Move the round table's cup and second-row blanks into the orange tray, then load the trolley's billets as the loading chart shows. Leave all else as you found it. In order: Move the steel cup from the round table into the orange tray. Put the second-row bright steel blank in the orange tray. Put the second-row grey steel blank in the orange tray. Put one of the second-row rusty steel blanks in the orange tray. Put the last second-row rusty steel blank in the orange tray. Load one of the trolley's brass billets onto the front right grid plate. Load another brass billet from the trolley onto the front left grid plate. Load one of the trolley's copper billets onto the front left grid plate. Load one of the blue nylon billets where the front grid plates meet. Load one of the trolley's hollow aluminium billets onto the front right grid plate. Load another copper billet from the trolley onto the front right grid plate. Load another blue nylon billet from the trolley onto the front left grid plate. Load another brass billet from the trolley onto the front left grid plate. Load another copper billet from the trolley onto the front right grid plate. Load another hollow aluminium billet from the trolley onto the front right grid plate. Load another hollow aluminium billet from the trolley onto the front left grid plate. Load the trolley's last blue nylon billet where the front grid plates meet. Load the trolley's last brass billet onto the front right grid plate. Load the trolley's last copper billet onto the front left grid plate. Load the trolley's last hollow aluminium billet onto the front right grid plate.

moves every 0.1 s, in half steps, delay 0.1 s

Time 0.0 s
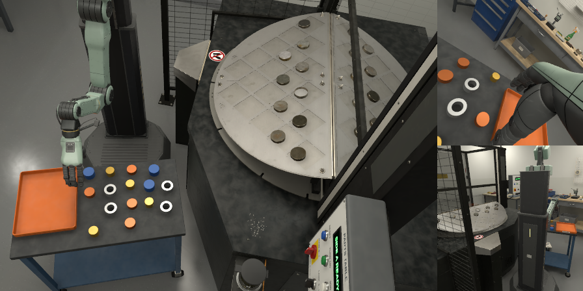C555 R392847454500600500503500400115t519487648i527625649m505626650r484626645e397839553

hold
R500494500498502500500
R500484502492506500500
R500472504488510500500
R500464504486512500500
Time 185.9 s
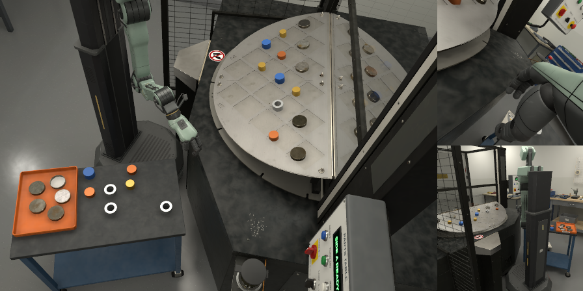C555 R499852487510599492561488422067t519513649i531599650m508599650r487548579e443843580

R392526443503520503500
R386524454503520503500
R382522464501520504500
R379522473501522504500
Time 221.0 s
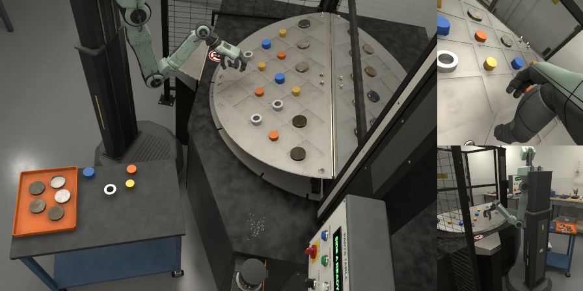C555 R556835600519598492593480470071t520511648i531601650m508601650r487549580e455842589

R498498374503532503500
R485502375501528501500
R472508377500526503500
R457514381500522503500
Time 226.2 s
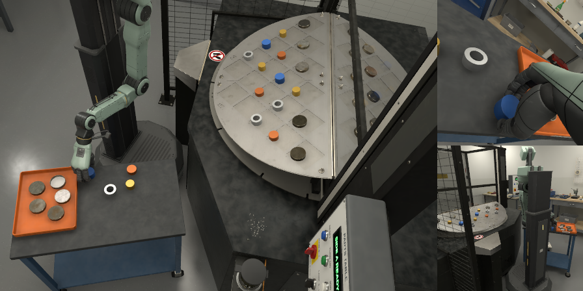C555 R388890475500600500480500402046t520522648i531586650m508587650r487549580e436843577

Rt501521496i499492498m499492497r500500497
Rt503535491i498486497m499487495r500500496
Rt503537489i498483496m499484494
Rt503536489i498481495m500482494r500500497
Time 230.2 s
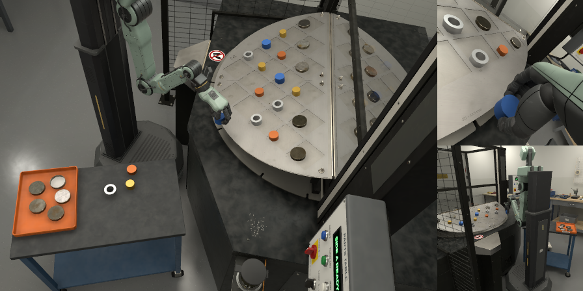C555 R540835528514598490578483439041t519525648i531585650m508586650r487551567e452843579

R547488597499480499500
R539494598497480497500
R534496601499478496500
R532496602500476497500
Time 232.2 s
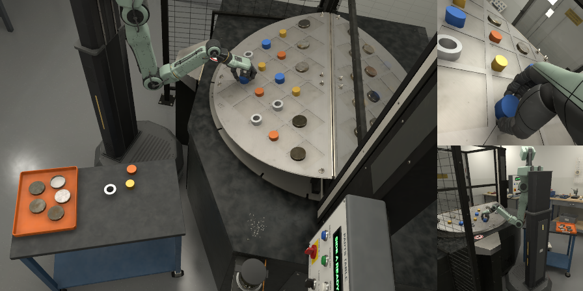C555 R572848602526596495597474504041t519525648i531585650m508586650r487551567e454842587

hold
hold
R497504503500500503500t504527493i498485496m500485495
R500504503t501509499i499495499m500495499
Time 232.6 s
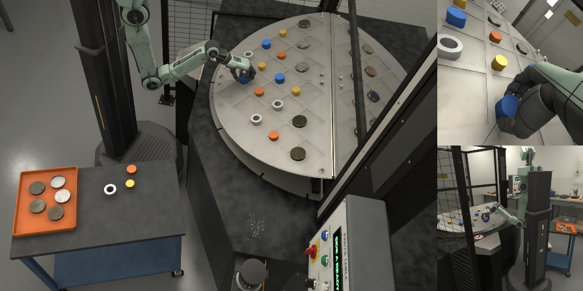C555 R571848602527596495596474505041t519526648i531585650m508586650r487551567e453842587

Rt500499500i500501500m500501500
R499504501
Ri500501500
R499500501t501500500m500500499
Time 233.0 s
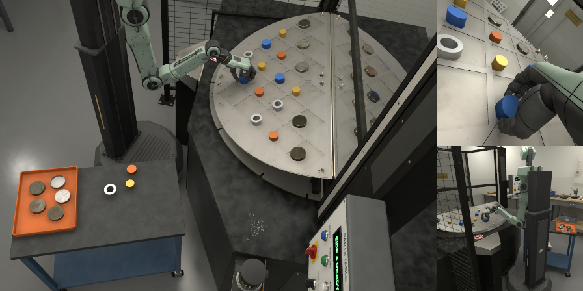C555 R571848602526596495597474505045t518524648i531587650m508589650r487551567e454842587

R493482501t501497500i500503500m500502500
R484458501t501493500i500507500m500506500r500499504
R475432488500504500500t501490500i500510500m500510500r500499506
R468420470501508501500t500493500r500499507
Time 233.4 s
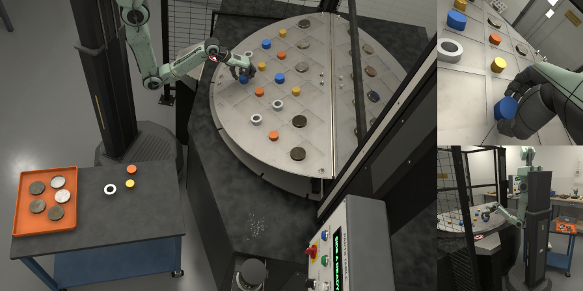C555 R569842602526597495597475504054t519519648i531592650m508593650r487551569e456842587

R469448430503516503500m500503500r500499507
R472482396503522506500i500501500r500499506
R472500382504526507500r500499505
R471504381504526504500
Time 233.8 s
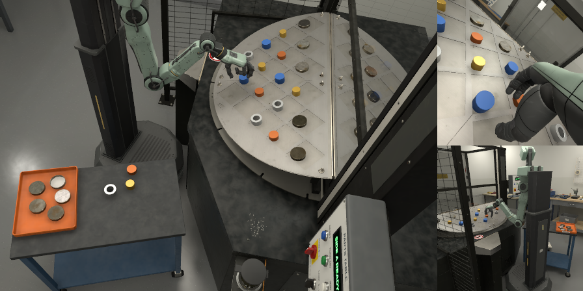C555 R562832585523597494597477491065t519514648i531598650m508598650r487549578e456842584

R468506381503524506500r500499501
R464506382501524504500
R459508383501522504500
R454510386501522504500
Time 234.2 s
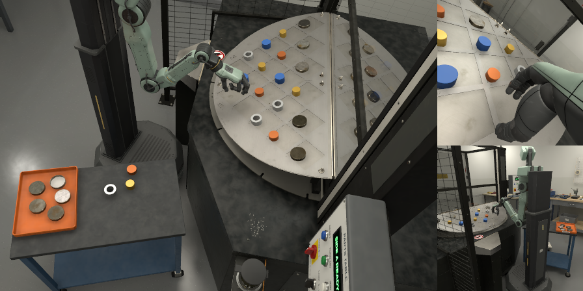C555 R554834559519598494594480473065t519514648i531598650m508598650r487548580e453843581

R451508386501520504500
R448508386501518504500
R447510387501518504500
R447512390500520503500
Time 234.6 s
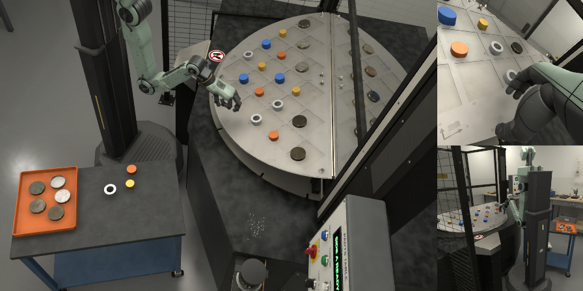C555 R543836535516599494590483460065t519514648i531598650m508598650r487548579e451843578

R444514393500518503500
R437518397501518504500
R427524404501518504500
R419532411501518504500
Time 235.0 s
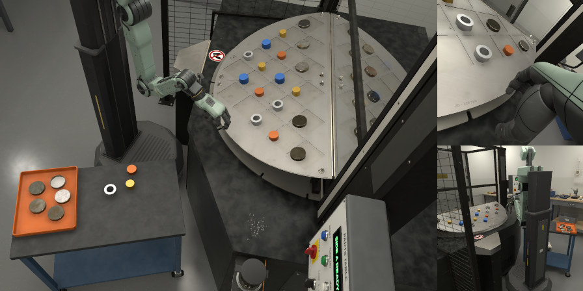C555 R530839512513599494584486448065t519514648i531598650m508598650r487548579e450842575

R414538419501518504500
R411540428501518504500
R408542433501518504500
R406546435500516506500
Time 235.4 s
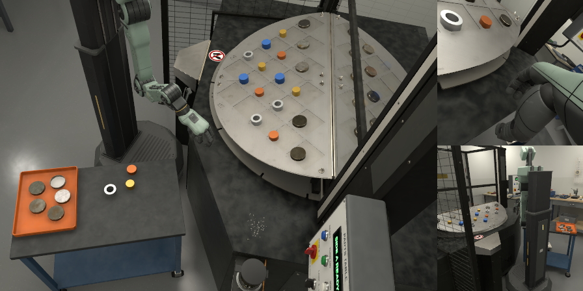C555 R511847495510599495577489438065t519514648i531598650m508598650r487548579e446843576

R405548436500516506500
R405546439501518504500
R402544442501518504500
R399542445501518504500
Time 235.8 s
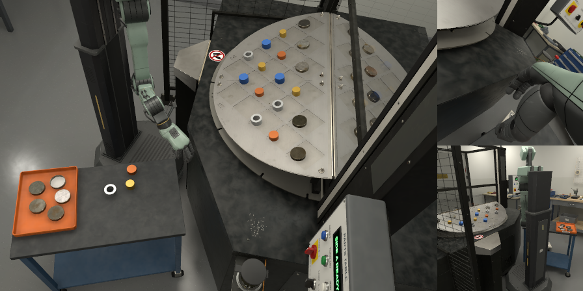C555 R489857481508600496569492428065t519514648i531598650m508598650r487548579e443843576

R395540449501520504500
R393538453503522506500
R390536459503524506500
R389532463503524506500
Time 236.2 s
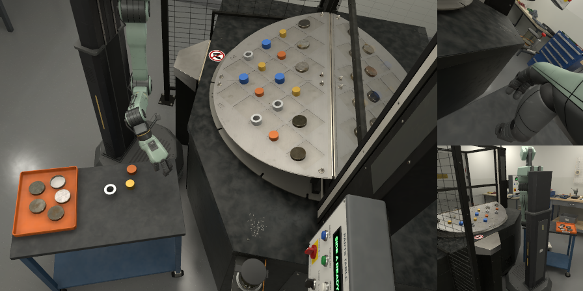C555 R466866470505600497558495419065t519514648i531598650m508598650r487548579e441843573

R387530467503524506500
R393528470504524507500
R416522476503520506500
R439516483500514506500
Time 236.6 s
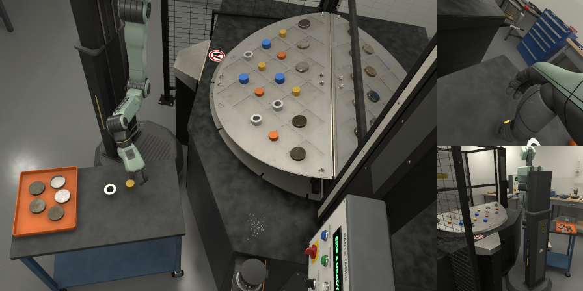C555 R443872463502600500543499410065t519514648i531598650m508598650r487548579e438842569

R469510494
R492502497500502503500
hold
R500500500
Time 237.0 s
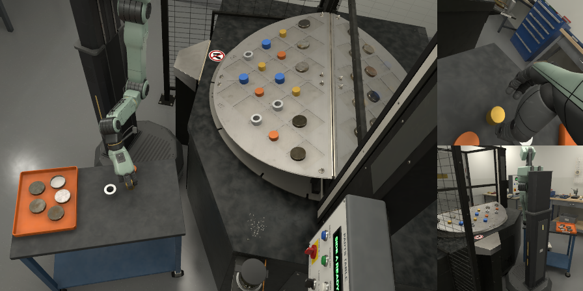C555 R437874462500600500539500408065t519514648i531598650m508598650r487548579e438842568

hold
hold
hold
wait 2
R497518500t500504501i500496500m501496500
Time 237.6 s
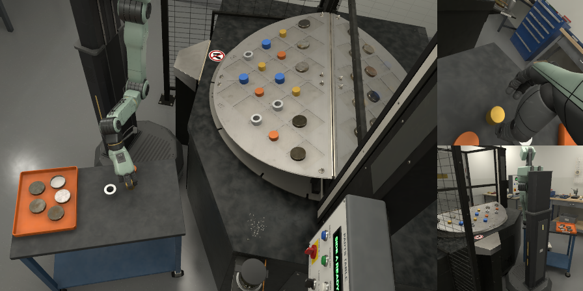C555 R437874462500600500539500408065t519514648i531598650m508598650r487548579e438842568

R497538500t500506501i500495500m501495500
R499546499t500505500i500495500m500495500
R499546499t500504500i500495500m500495500
R500544500t500504500i500495500m500495500
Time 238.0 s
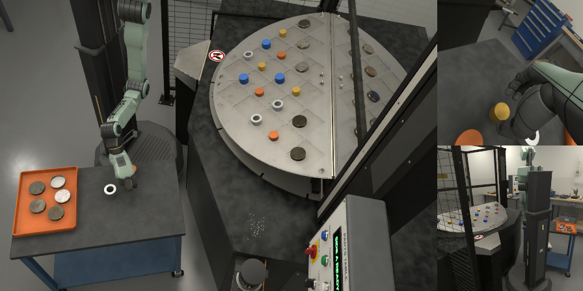C555 R436883462500600500539500408054t519520649i531592650m508592650r487548579e438842570

R500538500t500504500i500495500m500495500
R500528500t500504500i500495500m500495500
R500518500t500504500i500495500m500495500
R500508500t500504500i500495500m500495500
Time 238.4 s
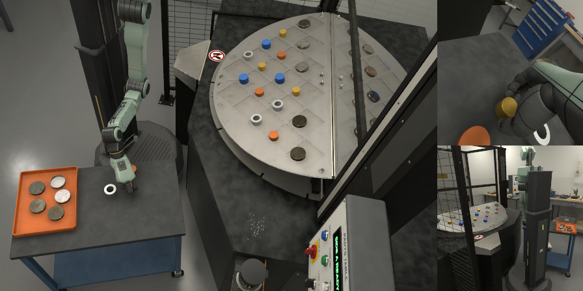C555 R436890462500600500539500408043t519524649i531586650m508586650r487548579e438842571

Rt500505500i500495500m500495500
Rt500505500i500495500m500495500
Rt500505500i500499500m500499500
Rt500506499i499496499m500497499
Rt502520494i498490497m499490496r500501497
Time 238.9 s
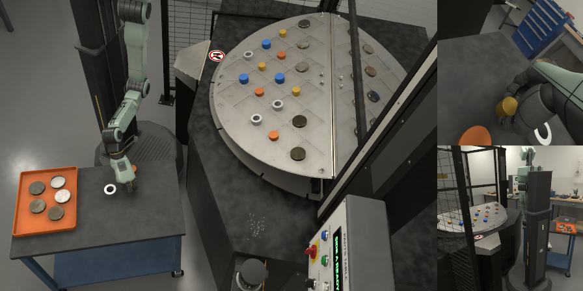C555 R436890462500600500539500408034t519529649i531582650m508582650r487548579e438842571

Rt503533489i498483495m499483493r500500496
Rt504536487i498481494m499482493
Rt504536487i498480494m499482493r500500497
Rr500500497
Rr500500497
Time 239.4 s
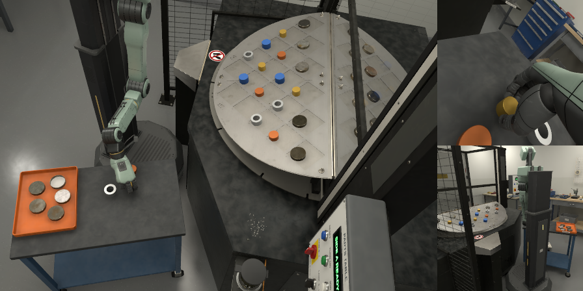C555 R436890462500600500539500408031t520531648i531580650m507580649r487549575e438842571

Rm500482493r500501497
R500488500r500501497
R500468500
R506438500t503536487r500501497
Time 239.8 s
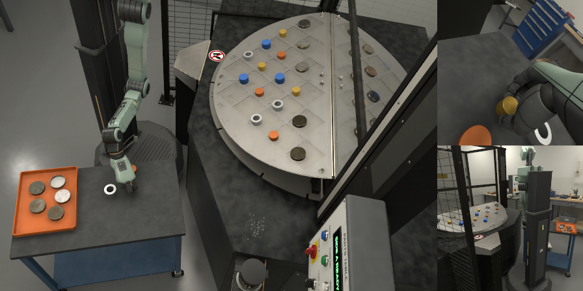C555 R436888462500600500539500408031t520531648i532581650m508580650r487550571e438842571

R514410503500498500500
R537412512499492499500
R570436521499486496500r500502498
R594458528499482496500
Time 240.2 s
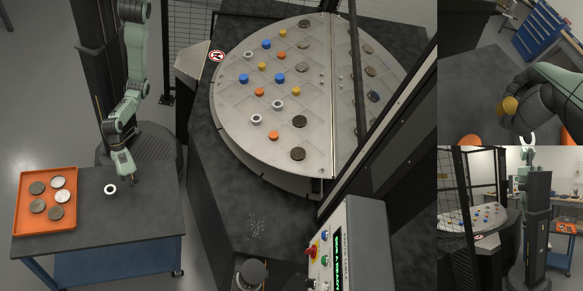C555 R442872463501600499542499409030t519531648i532580650m508580650r487550568e439842570

R603468531497480494500
R603470531497480494500
R601470533497480494500
R601468536497480494500
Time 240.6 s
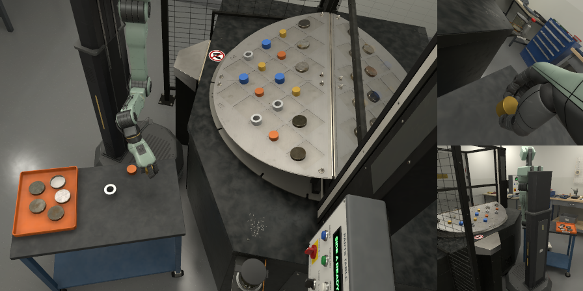C555 R465865470504600497555495417030t519531648i532580650m508580650r487552567e442843574

R600468540497482494500
R597466545497482494500
R594464548497482494500
R590460552497482494500
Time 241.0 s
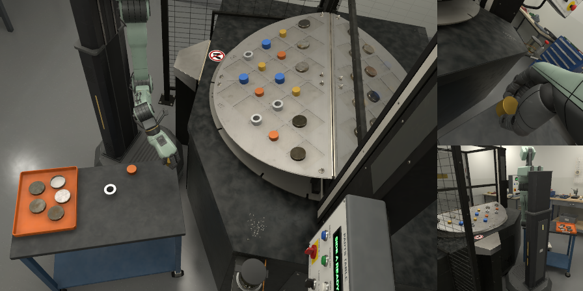C555 R489857480507600495567491426030t519531648i532580650m508580650r487552567e443843576

R587458558499482493500
R584458561499484493500
R584458561497484494500
R582458562499484496500
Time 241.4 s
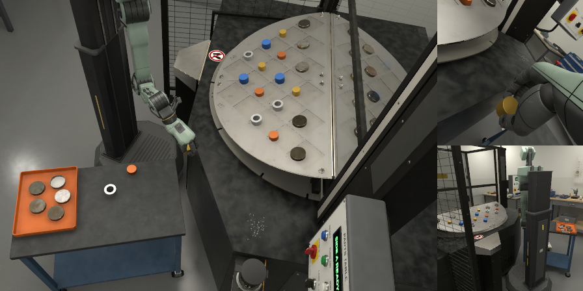C555 R506849492511599494574488434030t519531648i532580650m508580650r487552567e445843577

R582458562499484496500
R582460565497484494500
R580462571499482493500
R575468575499482493500
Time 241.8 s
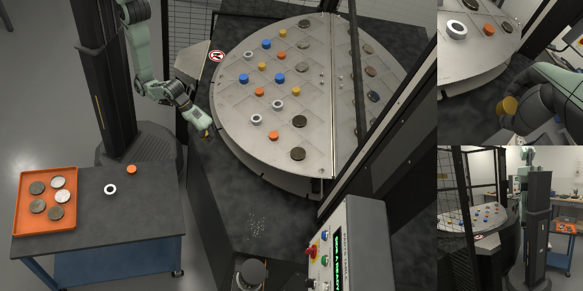C555 R524840506514599493581485444030t519531648i532580650m508580650r487552567e448843576

R574472579497482494500
R568478585497480494500
R564484589497480494500
R561490591499480493500
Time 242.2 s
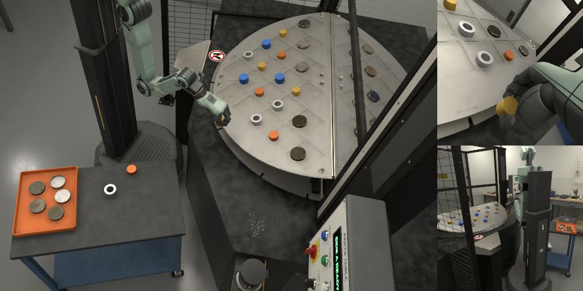C555 R540835524518598493588481456030t519531648i532580650m508580650r487552567e451842577

R558494594499480493500
R556496596497480494500t505536487i496480494
R556496596497480494500
R554512581499482496500
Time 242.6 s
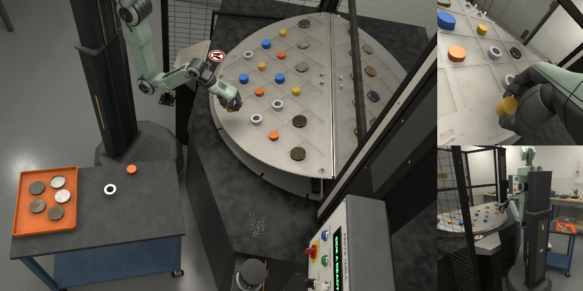C555 R553834545523597494592477470031t519531648i531580650m508580650r487552567e452843580

R546540556500486497500
R533554532501492496500
R518552510501496496500
R504540501
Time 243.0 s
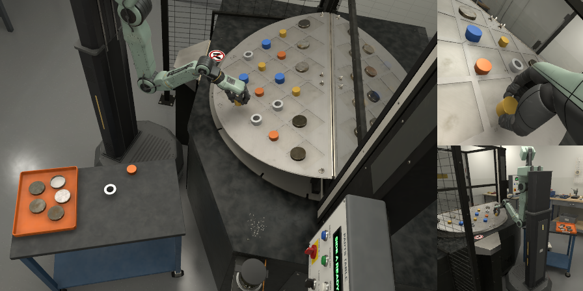C555 R562843556525597495594475478031t520531648i531581650m508580650r487552567e449843582

R496526499
R490514498
R486508500
R489502503
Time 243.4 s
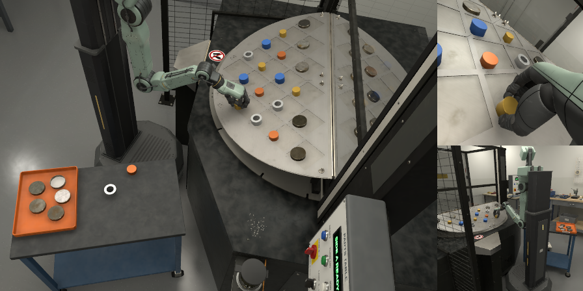C555 R561848556526596495594474478031t520531648i531581650m508580650r487552567e445843583

hold
hold
R496502501t501518495i499489497m500490497
R497502500t500499500i500499500m500499500
